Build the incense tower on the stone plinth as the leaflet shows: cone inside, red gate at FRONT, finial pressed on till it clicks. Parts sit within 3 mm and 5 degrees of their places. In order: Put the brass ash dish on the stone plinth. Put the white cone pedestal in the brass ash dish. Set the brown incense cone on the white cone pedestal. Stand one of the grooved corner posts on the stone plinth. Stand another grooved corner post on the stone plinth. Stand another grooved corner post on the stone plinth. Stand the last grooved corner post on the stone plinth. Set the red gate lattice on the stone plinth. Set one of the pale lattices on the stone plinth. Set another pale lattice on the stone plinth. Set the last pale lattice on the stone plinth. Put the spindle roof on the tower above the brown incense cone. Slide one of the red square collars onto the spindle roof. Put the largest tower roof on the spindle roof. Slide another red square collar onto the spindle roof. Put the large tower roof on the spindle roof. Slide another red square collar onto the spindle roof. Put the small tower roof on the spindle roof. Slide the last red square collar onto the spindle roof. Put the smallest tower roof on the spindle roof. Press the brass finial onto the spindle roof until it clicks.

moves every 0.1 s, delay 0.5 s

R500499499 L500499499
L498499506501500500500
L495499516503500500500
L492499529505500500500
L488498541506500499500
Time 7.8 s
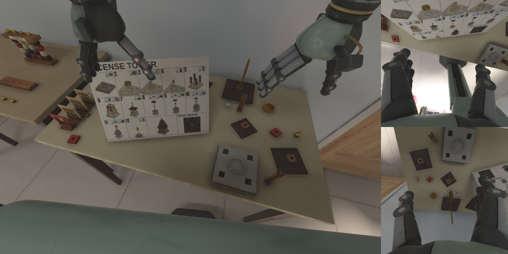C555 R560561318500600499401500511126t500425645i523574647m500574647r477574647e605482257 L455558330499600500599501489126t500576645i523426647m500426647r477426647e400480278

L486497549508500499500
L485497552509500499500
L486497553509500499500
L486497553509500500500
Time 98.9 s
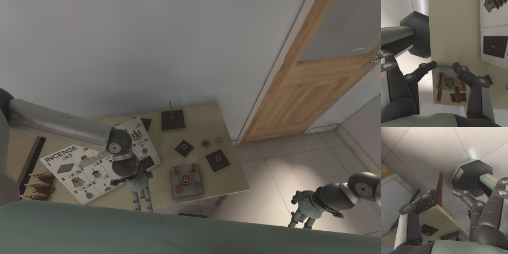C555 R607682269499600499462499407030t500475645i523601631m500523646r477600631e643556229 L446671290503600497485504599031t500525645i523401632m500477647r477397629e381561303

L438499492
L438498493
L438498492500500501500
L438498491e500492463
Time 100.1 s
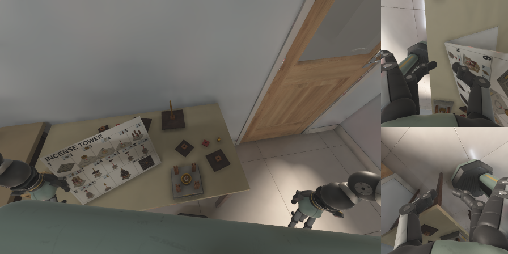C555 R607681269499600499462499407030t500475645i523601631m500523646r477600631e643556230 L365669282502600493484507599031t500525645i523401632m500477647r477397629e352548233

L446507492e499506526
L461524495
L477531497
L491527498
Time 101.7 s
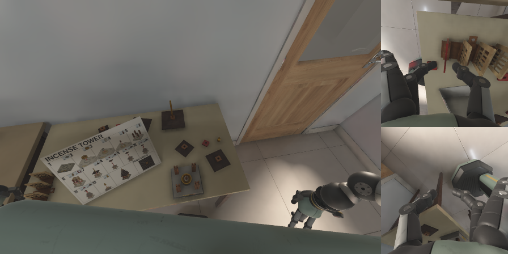C555 R607681269499600499462499407030t500475645i523601631m500523646r477600631e643556230 L313683275501600491483509598031t500525645i523401632m500477647r477397629e353554251

L501507499t500497500i500497497m500503500
L501514499t500496500m500505500
L501516499
L500513499t500496500m500505500
L500507499t500496500m500505500
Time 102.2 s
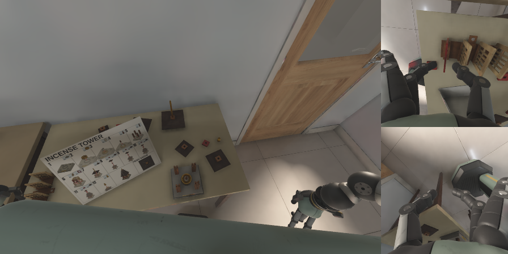C555 R607681269499600499462499407030t500475645i523601631m500523646r477600631e643556230 L313683276501600491483509598031t500525645i523401632m500477647r477397629e353554251

Lt500496500m500505500
Lt500496500m500505500
Lt500496500m500505500
Lt500496500m500505500
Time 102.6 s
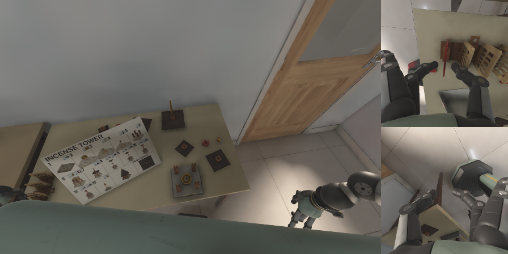C555 R607681269499600499462499407030t500475645i523601631m500523646r477600631e643556230 L313688276501600491483509598024t500522645i523401633m500480647r477397629e354556255

Lt500496500m500505500
Lt500496500m500505500
L501499499t500496501m500505500
Lt500496501m500505500
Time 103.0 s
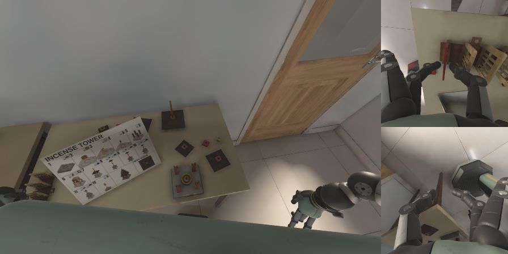C555 R607681269499600499462499407030t500475645i523601631m500523646r477600631e643556230 L313690275501600491483509598015t500518645i523401633m500486647r477397629e355557257

Lt500496500m500501500
Lt500494497i500497497m500511495r500502502
Lt500487493i500501500m500523487r500506505
Lt500481489i500503503m500531479
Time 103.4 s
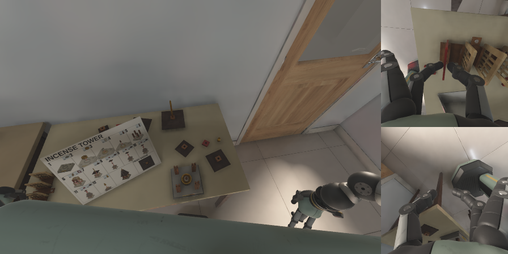C555 R607681269499600499462499407030t500475645i523601631m500523646r477600631e643556230 L313690276501600491483509598005t500514644i523401633m500491647r477397629e355557257

Li500505504m500530481r500506505
Lt500481490i500504503m500530481r500506505
Li500505503r500506505
Li500504503r500507505
